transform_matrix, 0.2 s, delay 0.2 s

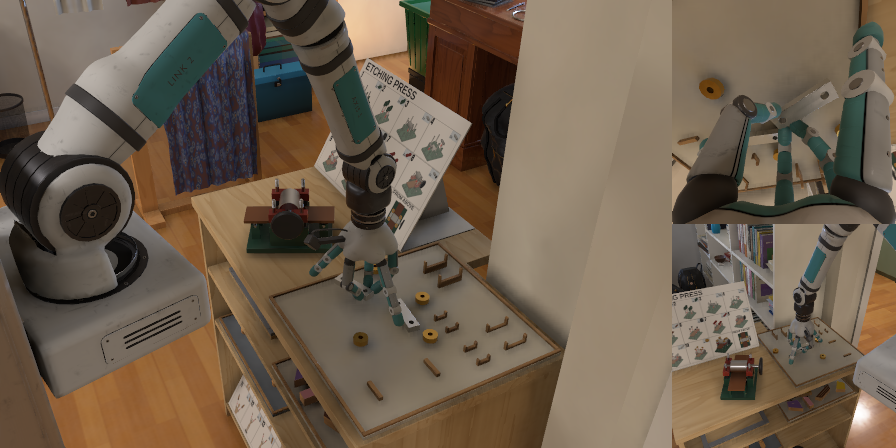R 538 14 52, 0 0 -100, 99 12 0, 18, tips 0 -19 146, 102 -33 139, 8 14 145, -8 14 145, -102 -33 139. Base. Camera -127 -704 842, 53 64 -55, 77 -64 -1
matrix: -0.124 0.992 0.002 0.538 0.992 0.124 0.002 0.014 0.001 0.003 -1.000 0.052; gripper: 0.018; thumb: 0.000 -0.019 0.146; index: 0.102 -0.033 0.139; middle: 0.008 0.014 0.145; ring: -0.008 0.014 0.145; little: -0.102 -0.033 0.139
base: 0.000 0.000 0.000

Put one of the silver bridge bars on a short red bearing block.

matrix: -0.312 0.950 -0.008 0.559 0.950 0.312 0.007 0.090 0.010 -0.006 -1.000 0.109; gripper: 0.003; thumb: 0.000 -0.004 0.137; index: 0.097 -0.032 0.141; middle: 0.005 0.003 0.140; ring: -0.005 0.002 0.139; little: -0.100 -0.032 0.140
